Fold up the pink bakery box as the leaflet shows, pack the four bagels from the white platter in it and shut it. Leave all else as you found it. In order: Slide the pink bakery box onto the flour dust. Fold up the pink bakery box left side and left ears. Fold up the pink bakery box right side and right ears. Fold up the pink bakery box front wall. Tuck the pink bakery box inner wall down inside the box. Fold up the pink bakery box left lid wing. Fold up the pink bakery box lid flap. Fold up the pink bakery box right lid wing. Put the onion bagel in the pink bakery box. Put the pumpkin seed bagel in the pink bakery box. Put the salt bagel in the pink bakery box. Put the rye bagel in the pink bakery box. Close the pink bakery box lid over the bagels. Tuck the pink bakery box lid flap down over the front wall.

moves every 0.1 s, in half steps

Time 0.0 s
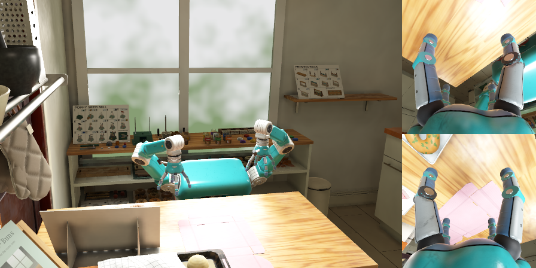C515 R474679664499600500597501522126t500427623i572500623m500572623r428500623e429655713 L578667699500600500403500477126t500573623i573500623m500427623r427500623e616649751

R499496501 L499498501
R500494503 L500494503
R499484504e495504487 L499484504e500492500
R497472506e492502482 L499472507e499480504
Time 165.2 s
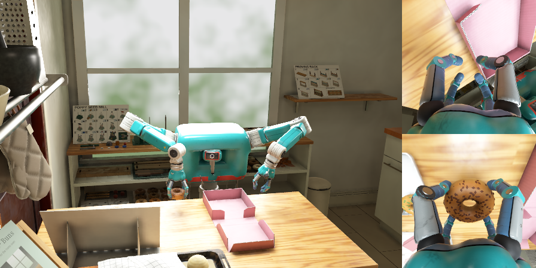C515 R478696683500600500583500445082t500453623i548500623m500549623r452500623e416616716 L579689691466594507422476442035t500525622i523500621m500477622r476500621e636623746

R619494511i481503498m501480498r517503498e600488459 L573484464499444499500t500501501i504500501m500496501r496500501
R619496511501498499500i481503498m501480498r517503498e600496464 L572486466500444500500i505500502r496500502
R618496510i481503498m501480498r517503498e603502470 L566484469500450500500i503500501r497500501
R619496511i481503498m501480498r517503498e605504477 L542488481500468500500
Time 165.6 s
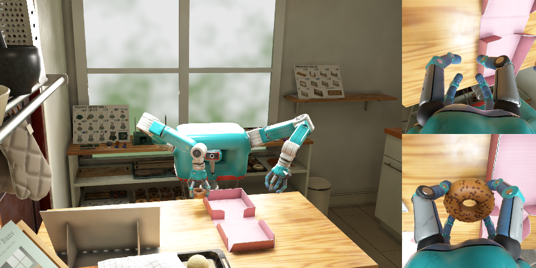C515 R505695685500600501584501445082t500453623i548500623m500549623r452500623e438614708 L594687683466594493450476417041t500528623i527500623m500473623r473500623e641622752

R618496510i481503498m502480498r517503498e605506485 L513494495
R617496512500498500500i481503498m502480498r517503498 L500498500499498499500
R619494511i481504498m502480498r517503498
R617496512i481504498m502480498r517503498
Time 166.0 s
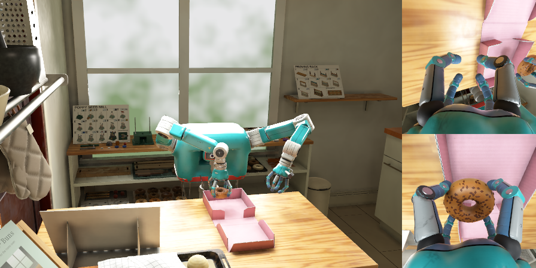C515 R531695687499600501584501446082t500453623i548500623m500549623r452500623e462617705 L594687683467594492452476416042t500528623i527500623m500473623r472500623e641621752

R614500512500498497500i481504498m502480498r517503498e605526512
R605518509t500507500i481504498m502480498r517504498
R592540508i481504498m502480498r517504498
R555576504i481504498m502480498r517504498
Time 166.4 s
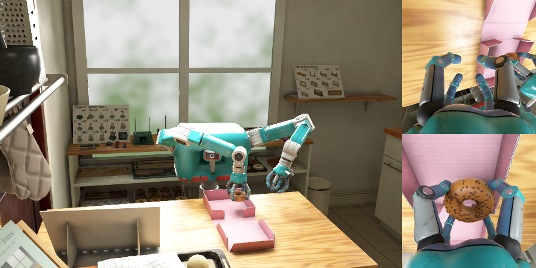C515 R552702688500600500585500447083t500452623i548500623m500548623r452500623e483626708 L594687683467594492451476416042t500528623i527500623m500473623r472500623e641621752

R520598502i481504498m502480498r517504498e534562493
R500582500i481504497m502480497r517504498e515544492
R497548500i481504497m502480497r517504498e508528494 L500496503
R499522501i481504497m502480497r517504498e501516496
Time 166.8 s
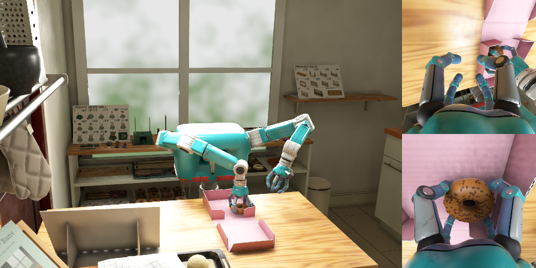C515 R553718688500600500585500447082t500452623i548500623m500548623r452500623e488636707 L594687683467594492451476416042t500528623i527500623m500473623r472500623e641621752

Ri481504498m502481498r517504498e503502500
Ri481504498m502481498r517504498
Ri481504498m502481498r517504498
Ri481504498m502481498r516504498
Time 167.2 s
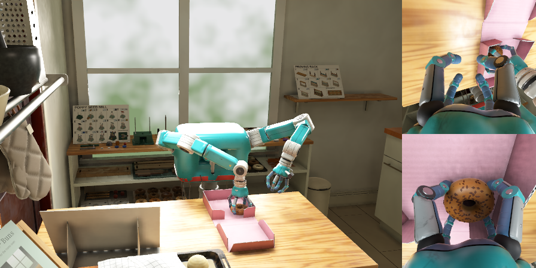C515 R553718688500600500585500447082t500452623i548500623m500548623r452500623e488636707 L594687683467594492451476416042t500528623i527500623m500473623r472500623e641621752

Ri481504498m502481498r516504498
Rt500503500i490502500m501490500r508502500
R499498501500500500500t500499500i500500501m500499500r500500501
Rt500498500i501500500m500501500r499500500
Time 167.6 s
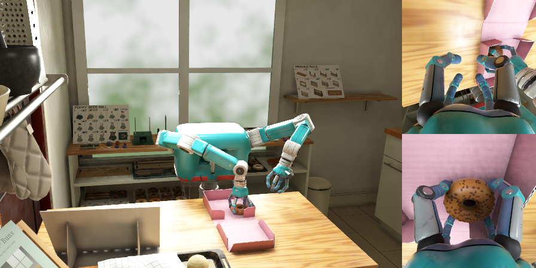C515 R553718688500600500585500447085t500451623i549500623m500550623r451500623e488636707 L594687683467594492451476416042t500528623i527500623m500473623r472500623e641621752

Rt500497500i502500500m500502500r497500500
Rt500496500i503500500m500503500r497500500
Rt500494500i506500500m500506500r494500500
hold
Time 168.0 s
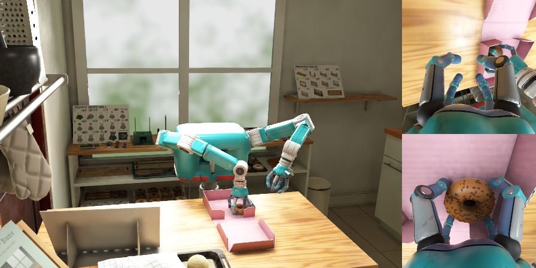C515 R553718688500600500585500447094t500446623i553500623m500554623r447500624e488636707 L594687683467594492451476416042t500528623i527500623m500473623r472500623e641621752

Rm500503500
Ri501500500
hold
hold
